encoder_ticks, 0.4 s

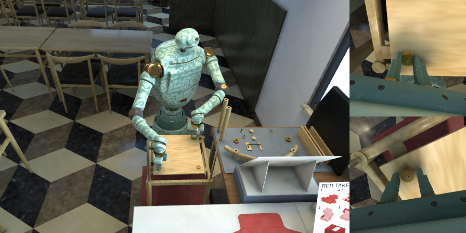R joints 45 44 -26 72 86 -113 -5, 530 -446 743, 0 -1 -100, -73 68 -1, 34. L joints 78 -8 -97 69 97 -94 -114, 444 -105 743, 1 0 -100, -67 -74 0, 23. Torso joints 261. Base. Camera 1355 -956 1976, -62 45 -65, 56 83 5
2555,2544,1749,2864,3025,767,1987,34,2934,1955,944,2828,3156,981,753,23,261,0,0,2048

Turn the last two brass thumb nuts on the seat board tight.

2552,2540,1757,2860,3021,767,1560,34,2924,1952,955,2824,3149,967,331,0,263,0,0,2048
